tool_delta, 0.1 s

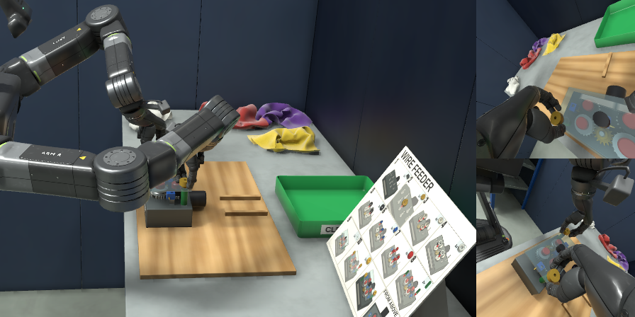R -76 637 1407, -1 100 0, -53 -1 85, 26, tips 15 26 124, 24 67 126, 6 67 125, -10 40 66, -21 39 59. L -173 638 1553, 0 100 0, -46 0 -89, 26, tips 15 -25 125, 24 -67 126, 7 -67 126, -10 -40 66, -22 -39 59. Base. Camera 762, 3 38 93, 100 -8 0

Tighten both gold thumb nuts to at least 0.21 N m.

R501500501501499485494t500504500i500499500m500495500r500500500l499500500 L499501499501499484481t500494500i500506500m500506500r500500500l500500499 B500500500
